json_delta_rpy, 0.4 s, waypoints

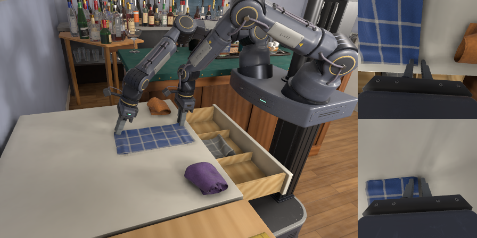R 719 -130 797, 37 -7 -93, -10 -99 3, 19. L 453 -109 795, 8 -4 -100, -9 -100 3, 19. Base. Camera 837 680 1301, -37 -79 -49, -91 41 4

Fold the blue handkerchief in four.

{"right": {"position": {"x": 0.2, "y": 0.5, "z": 10.0}, "rotation": {"roll": -0.1, "pitch": 0.0, "yaw": 0.0}}, "left": {"position": {"x": -0.1, "y": 0.1, "z": 9.2}, "rotation": {"roll": -0.2, "pitch": 0.0, "yaw": 0.0}}, "base": {"forward": -0.2, "left": 0.0, "turn_left": 0.0}}
